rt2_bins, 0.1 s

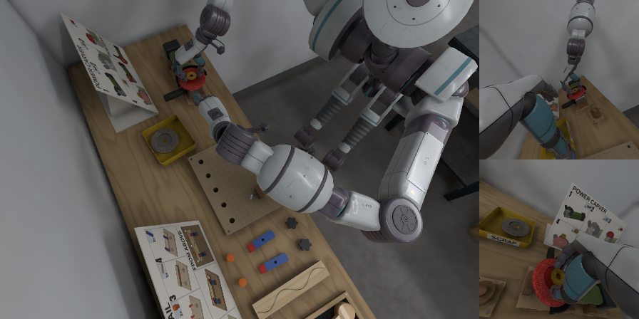R 536 -524 975, 1 -2 -100, 86 -50 2, 38, tips 21 27 153, 34 85 154, 9 85 154. L 659 -238 1102, -9 -34 -93, 17 92 -36, 119, tips 21 14 151, 30 -130 153, 6 -130 154. Base. Camera 925 154 1868, -28 -27 -92, -72 69 1

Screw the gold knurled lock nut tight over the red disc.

0 128 128 128 128 128 128 210 128 128 128 128 127 128 128 127 128 128 128 128 128 128 128 0 128 128 128 128 128 128 128 128 128 128 128 128
